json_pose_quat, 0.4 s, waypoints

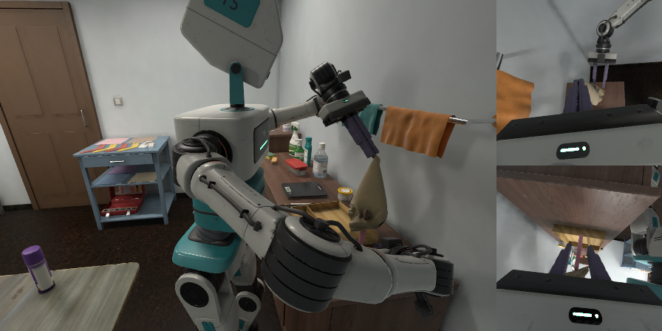R 465 -50 128, -17 84 -51, -96 -25 -9, 40. L 443 5 399, 54 -37 -75, -79 -54 -29, 2. Base. Camera 291 -664 588, -26 90 -35, 96 27 -2
{"right": {"position": [0.465, -0.050, 0.128], "rotation": [0.334, -0.700, 0.515, 0.365], "gripper": 0.040}, "left": {"position": [0.443, 0.005, 0.399], "rotation": [0.025, 0.805, -0.478, 0.349], "gripper": 0.002}, "base": [0.000, 0.000, 0.000]}

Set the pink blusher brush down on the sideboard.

{"right": {"position": [0.455, -0.019, 0.118], "rotation": [0.338, -0.696, 0.513, 0.372]}, "left": {"gripper": 0.001}}
